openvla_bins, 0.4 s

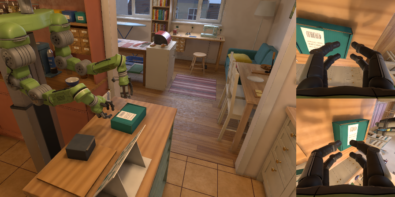R -228 76 1090, 36 41 84, 28 -91 32, 19, tips 18 -17 146, 18 18 147, -18 18 146, -18 -18 147. L -142 -24 1323, 17 87 46, 23 -49 84, 27, tips 18 21 147, 18 -22 147, -18 -21 147, -18 21 147. Base. Camera 808, 3 -86 -51

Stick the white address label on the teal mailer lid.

128 128 128 128 128 128 39 128 128 128 128 128 128 128 128 128 128 128 128 134 85 165 124 130 106 54 128 128 128 128 128 128 128 128 128 128 128 128 128 128 128
